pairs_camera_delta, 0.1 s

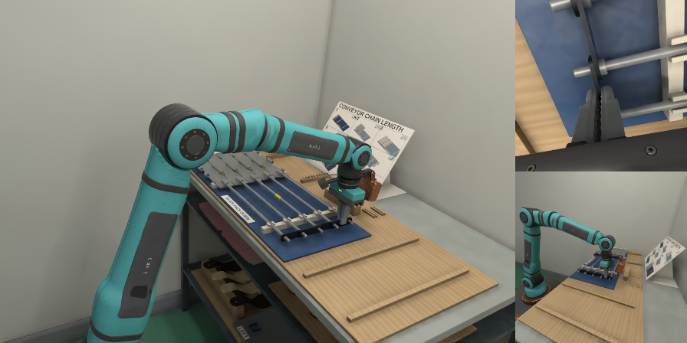R 264 151 1317, -6 91 41, -50 -38 78, 3. Camera 705, 7 -91 -40

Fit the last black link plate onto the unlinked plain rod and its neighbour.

position x=+0 y=+0 z=+1 rotation rx=-0.1 ry=+0.0 rz=+0.0 grip=+11
